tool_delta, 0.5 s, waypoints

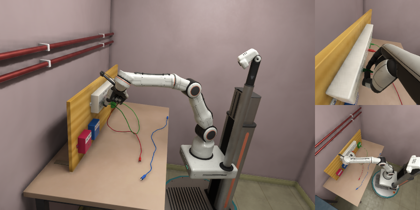R -256 517 1227, -48 87 8, 18 1 98, 0, tips 23 52 154, 26 79 156, 9 64 89, -14 61 79, -32 59 72. Base. Camera 757, 4 37 93, 99 -12 0

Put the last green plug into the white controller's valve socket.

R499501499500500500505t500495500i499506500m500500500r500500501l500499501 B500500500
